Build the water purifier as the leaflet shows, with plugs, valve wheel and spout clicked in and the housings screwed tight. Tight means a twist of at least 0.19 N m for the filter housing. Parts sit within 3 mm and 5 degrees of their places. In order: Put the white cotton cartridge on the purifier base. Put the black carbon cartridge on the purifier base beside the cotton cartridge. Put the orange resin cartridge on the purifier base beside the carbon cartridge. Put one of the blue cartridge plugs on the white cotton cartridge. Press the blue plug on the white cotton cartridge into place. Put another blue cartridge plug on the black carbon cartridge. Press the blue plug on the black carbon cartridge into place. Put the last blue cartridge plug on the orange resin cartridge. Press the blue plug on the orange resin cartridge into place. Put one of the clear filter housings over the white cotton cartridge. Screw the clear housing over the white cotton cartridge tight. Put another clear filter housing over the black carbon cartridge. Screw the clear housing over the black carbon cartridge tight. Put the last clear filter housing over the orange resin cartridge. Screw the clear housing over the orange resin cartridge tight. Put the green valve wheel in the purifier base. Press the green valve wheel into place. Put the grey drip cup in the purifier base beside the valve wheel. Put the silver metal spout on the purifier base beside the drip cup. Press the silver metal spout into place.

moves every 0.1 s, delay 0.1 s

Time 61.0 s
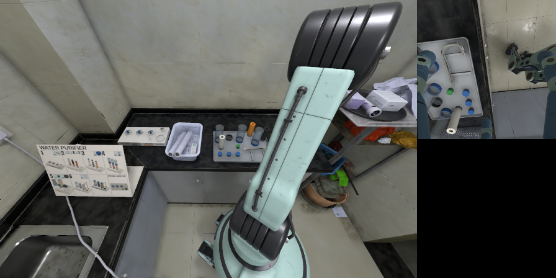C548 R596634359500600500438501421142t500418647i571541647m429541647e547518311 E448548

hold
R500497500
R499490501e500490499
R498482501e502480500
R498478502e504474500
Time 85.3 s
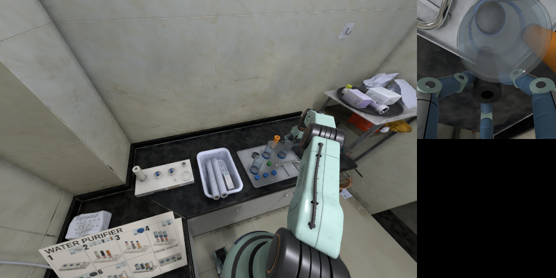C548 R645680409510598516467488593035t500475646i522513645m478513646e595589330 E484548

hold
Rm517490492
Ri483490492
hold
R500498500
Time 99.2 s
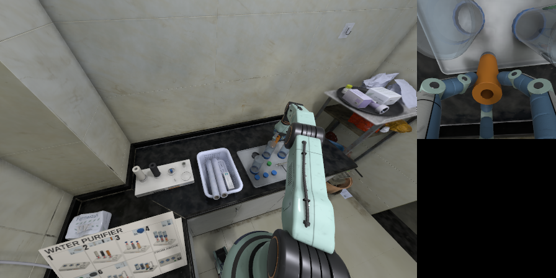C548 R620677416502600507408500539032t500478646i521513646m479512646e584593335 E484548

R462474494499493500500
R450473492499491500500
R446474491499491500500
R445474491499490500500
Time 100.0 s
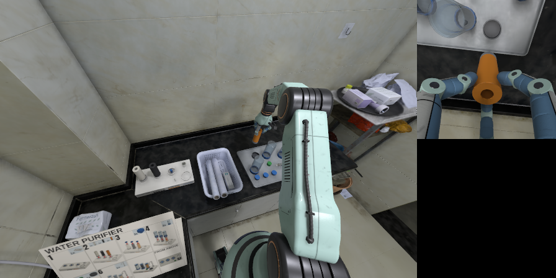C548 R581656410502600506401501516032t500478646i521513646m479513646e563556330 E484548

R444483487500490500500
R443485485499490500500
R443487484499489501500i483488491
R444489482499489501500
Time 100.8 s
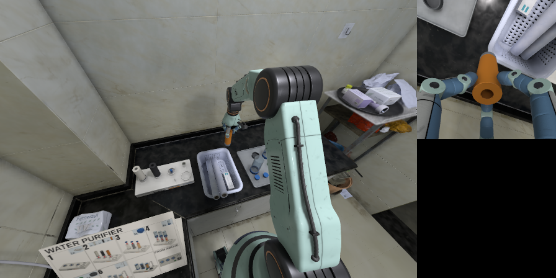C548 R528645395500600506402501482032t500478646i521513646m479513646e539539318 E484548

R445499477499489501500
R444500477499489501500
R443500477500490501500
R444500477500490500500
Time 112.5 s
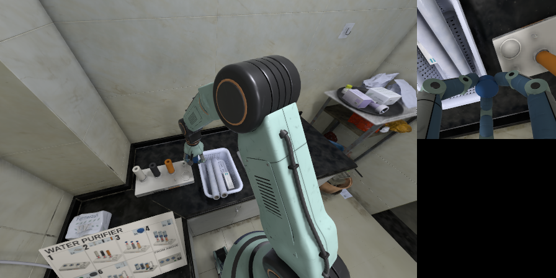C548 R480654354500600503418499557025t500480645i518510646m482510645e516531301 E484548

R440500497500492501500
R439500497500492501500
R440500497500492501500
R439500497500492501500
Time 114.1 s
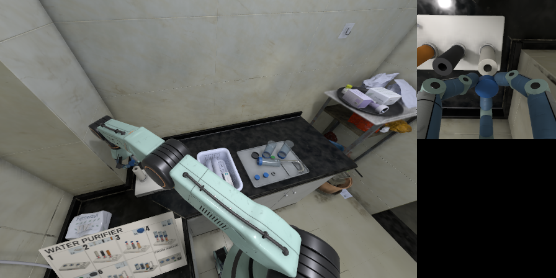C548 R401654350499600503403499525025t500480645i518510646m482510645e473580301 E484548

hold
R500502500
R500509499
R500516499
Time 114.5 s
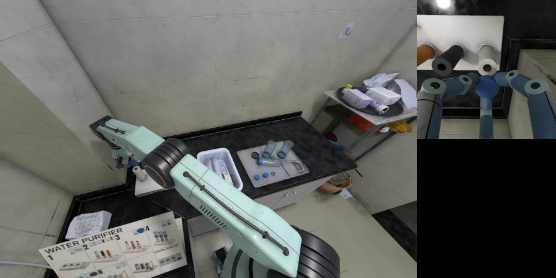C548 R401654350498600503403498525025t500480645i518510646m482510645e474579301 E484548

R499518499
R499516499
R500513499
R500511500
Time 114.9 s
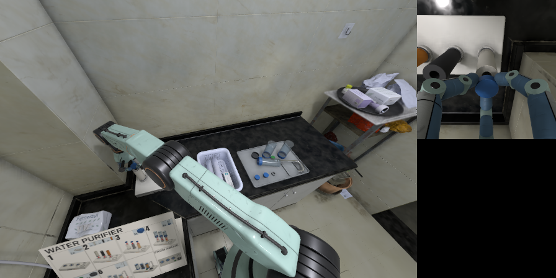C548 R401661350499600502403498525025t500480645i518510646m482510645e473582301 E484548

R500510500
R500509500
R500508500
R500507500
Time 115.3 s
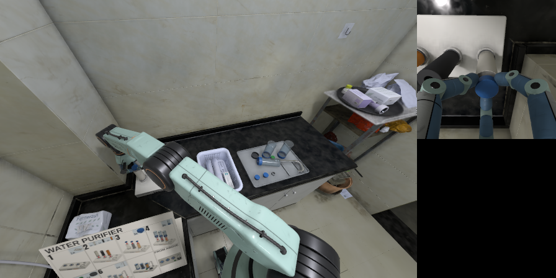C548 R401664350498600503403498525025t500480645i518510645m482510645e472583301 E484548

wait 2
R500503500t500526485i467482476m533481475
R500501500t500527484i466481474m534480473
R500500500
Rt500521489i473485482m528484481
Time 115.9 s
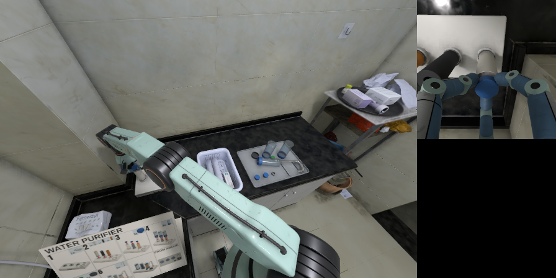C548 R401664350498600503403498525025t500480645i518510645m482510645e473583301 E484548

Rt500507497i490494496m510494496
Rt500499500i501500500m499500500
Rt500497500i503502500m497501500
Rt500496500i503502500m497502500
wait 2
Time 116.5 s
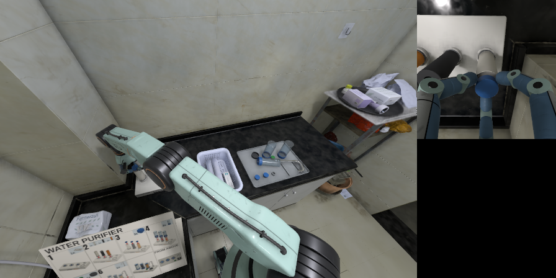C548 R401664349498600503403498525030t500477646i521511646m480511646e473583301 E484548

Rt500498500i502501500m498502500
R500499500i502502500m498502500
R500494500t500498501m498502501
R499488500499500500500t500498501i502501501m498501501
R499485500
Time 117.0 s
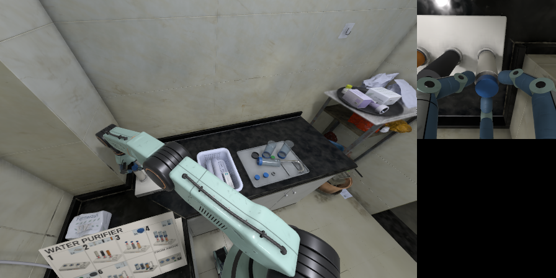C548 R401664349499600503403498525037t500474646i523513646m477513646e473582301 E484548

R500487500499500500500
R500492500
hold
hold
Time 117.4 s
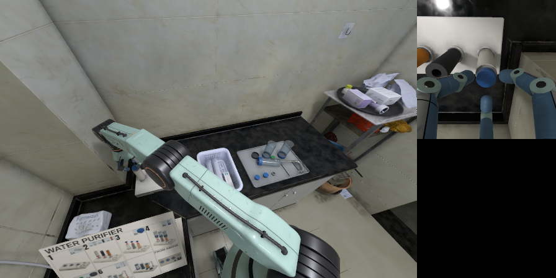C548 R401658349498600501403498525040t500472647i525514647m476514647e473581301 E484548

Rt500506500i494497500m505497500
Rt500512500i489494500m511494500
Rt500512500i489494500m511494500
Rt500507500i494497500m506497500
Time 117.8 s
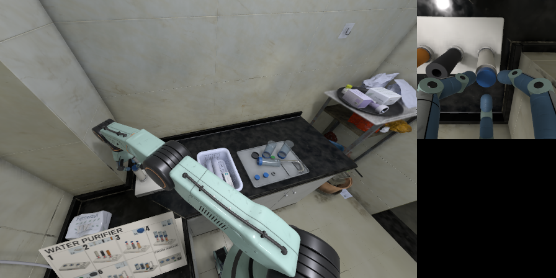C548 R401658349499600501403498525031t500477647i521512647m479512647e473582301 E484548

Rt500508496i488493494m511493494
Rt500504500i496497500m504498500
Rt500510496i487493493m513492493
Rt500517490i479488484m522488484
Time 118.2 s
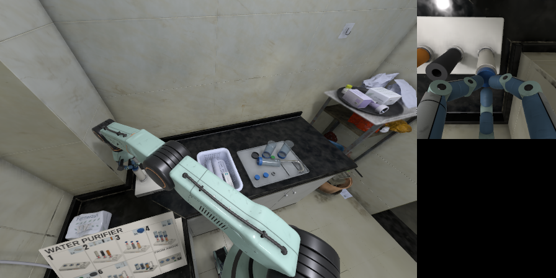C548 R401658349499600501403498525007t500488645i510505644m491505644e473582301 E484548

Rt500501500i497499499m503498499
Rt500502499i495498498m504498498
Rt500495503i505503503m495503503
Rt500499501i501501501m499501501
Rt500498502i502502502m498502502
Rt500506497i492496496m508496496
R500501500t500499501i502502502m498502502
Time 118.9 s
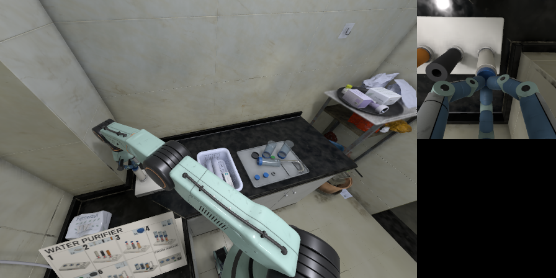C548 R401658349499600501403498525004t500489646i508505645m492505645e473582301 E484548

R500504500t500498501i503502502m497502502
R500507500
R500509500
R500510500
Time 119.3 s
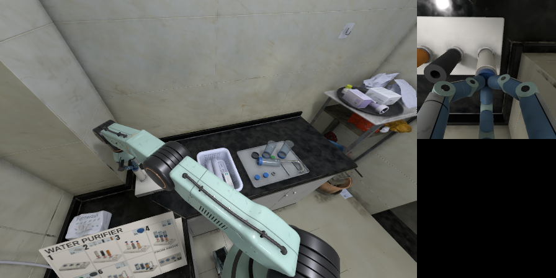C548 R401660349499600501403498525007t500489646i510506646m490506646e473582301 E484548

R500513500
R500517500
R500520500t500499501i501501501m498501501
R500523501
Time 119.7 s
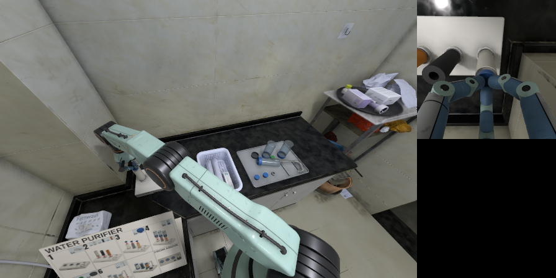C548 R400661350498600502403497525007t500488646i510506646m490506646e472583302 E484548

Rt500498502i502501502
hold
R499520501t500501500i498498499m502498499
Rt500505498i493495496m508495496
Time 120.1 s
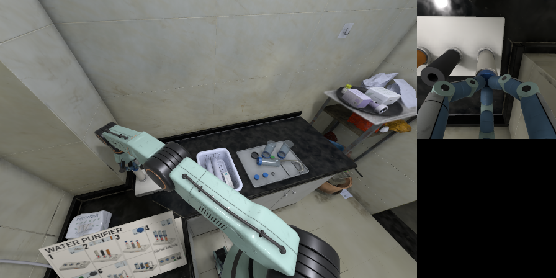C548 R400662350498600501403498525006t500490645i509506646m491506646e472584302 E484548

R499518501t500509496i488492493m512492493
R498508501t500510495i487491491m514491491
R499495501t500511495i485491490m515491490
R506477501t500510495m514492490
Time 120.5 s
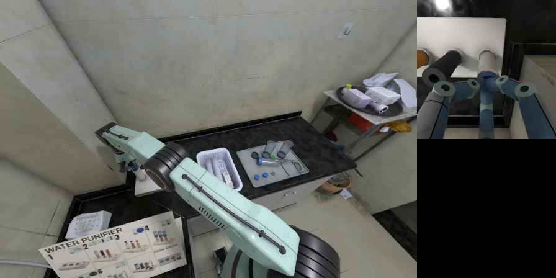C548 R401662350499600501403498525000t500492643i506503644m494504644e472584302 E484548

R519463501t500509495i487493491m513493491
R539473501t500501498i495497496m505497496
R554492502t500488502i509506501m491505501
R560503501t500479503i519511503m481511503
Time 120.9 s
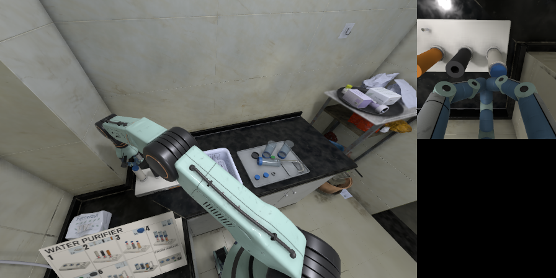C548 R410651350498600501403498525000t500492644i506503643m494503644e479565301 E484548

R561507500t500480503i519512503m481512503
R561508500
R562508501i506504501
R562508501499500498500
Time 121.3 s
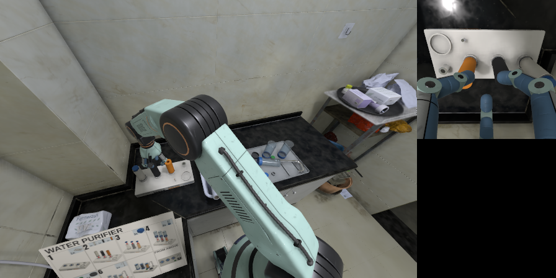C548 R436654350498600502403497525039t500472647i524514646m477514646e494546301 E484548

R561507501
R560507501
R560507501
R560508501
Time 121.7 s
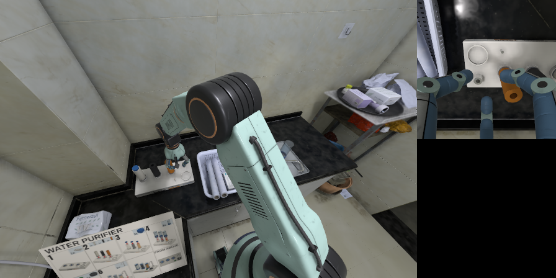C548 R463657351499600501403498525044t500470647i526515647m474515646e507536302 E484548

R560508501
R561507502
R561507502
R560507501
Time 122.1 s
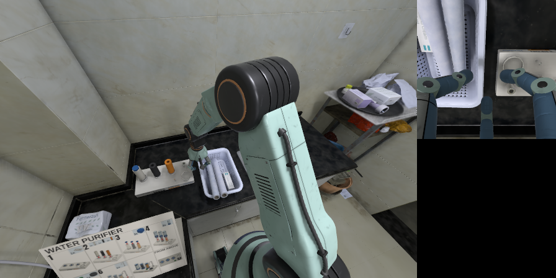C548 R490660351499600501403499525044t500470647i526515647m474515646e520531303 E484548

R560507501
R561507501
R561508501
R560507502
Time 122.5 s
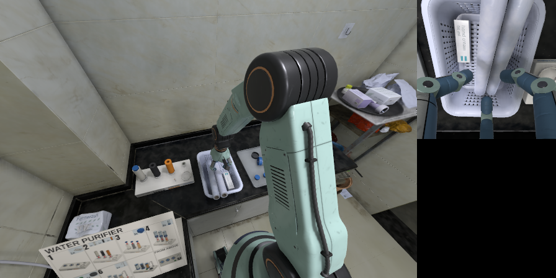C548 R517663351499600501403499525044t500470647i526515647m474515646e532528305 E484548

R560507502
R560507501
R560508501499500499500
R561508502
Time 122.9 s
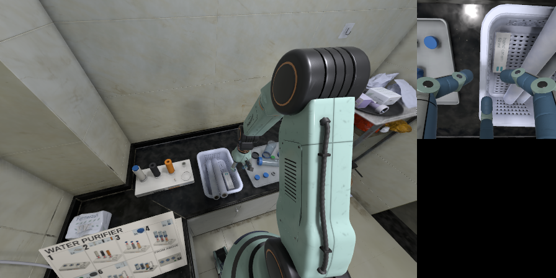C548 R543666352499600501403499525044t500470647i526515647m474515646e544528308 E484548

R560509502
R555518502
R546530502
R529542501
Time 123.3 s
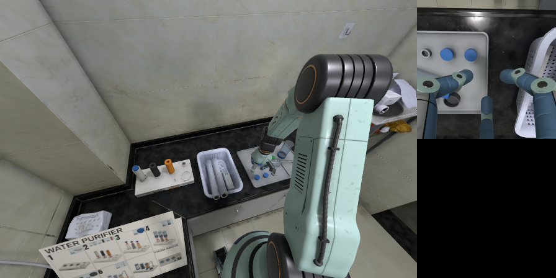C548 R567670352499600500403499525044t500470647i526515647m474515646e558533312 E484548

R512547501
R502540500
R500527500
R500513500
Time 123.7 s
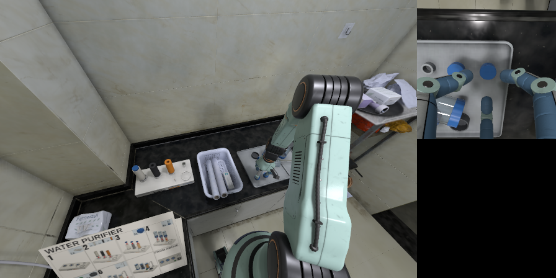C548 R577689352500600500403500524044t500470647i526515647m474515646e565546323 E484548

hold
hold
hold
R498507500
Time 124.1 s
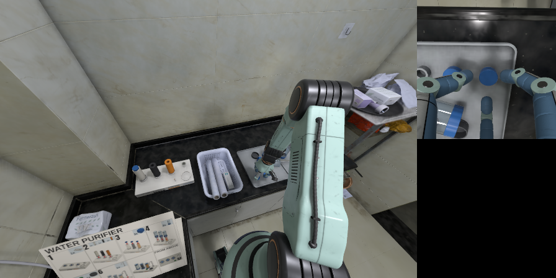C548 R577693353500600500403500525044t500470647i526515647m474515646e566549325 E484548

R496514501
R497517501
R499515500
R500509499
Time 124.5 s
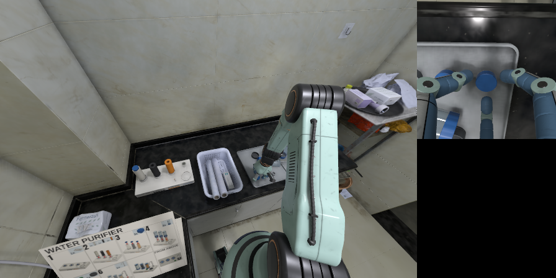C548 R576698353500600500403500525044t500470647i526515647m474515646e566553327 E484548

hold
hold
Rt500506500i495497500m504497500
Rt500512500i490494500m510494500
hold
